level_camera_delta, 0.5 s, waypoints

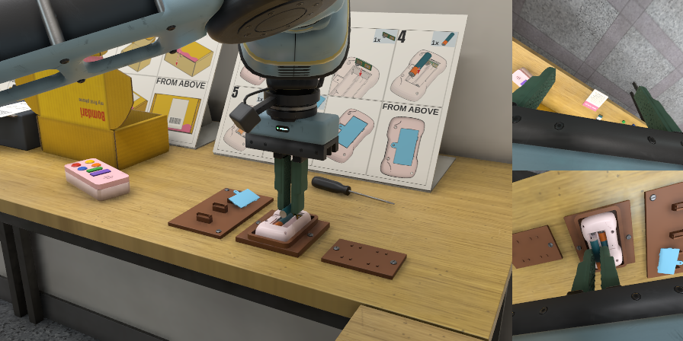R 42 294 683, 0 100 0, -86 0 51, 9. L -508 73 698, 0 100 0, -100 0 10, 110. Camera 1145, 0 34 94, 100 1 0

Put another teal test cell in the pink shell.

R501507499500500499491 L500500500
